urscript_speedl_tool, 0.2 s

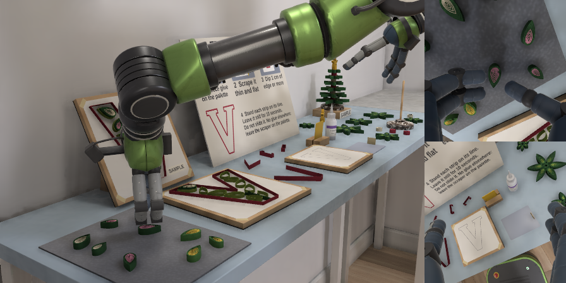R 385 125 1198, -47 78 42, 83 24 50, 126, tips 0 -75 146, 12 74 147, -12 74 147. L -106 298 712, -1 100 8, -22 -8 97, 21, tips 0 20 129, 12 -19 131, -12 -18 130. Base. Camera 330, 0 24 97, 100 1 0

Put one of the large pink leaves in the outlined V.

speedl(in_tool([0.000, 0.000, 0.000, 0.00, 0.00, 0.00]), a=5) # right
rq_move(0) # right
set_thumb([0.000, 0.000, 0.000]) # right
set_index([0.000, 0.000, 0.000]) # right
set_middle([0.000, 0.000, 0.000]) # right
speedl(in_tool([0.003, -0.003, 0.056, 0.00, 0.00, -0.02]), a=5) # left
rq_move(212) # left
set_thumb([0.000, 0.000, 0.000]) # left
set_index([0.000, 0.000, 0.000]) # left
set_middle([0.000, 0.000, 0.000]) # left
set_base([0.000, 0.000, 0.00])
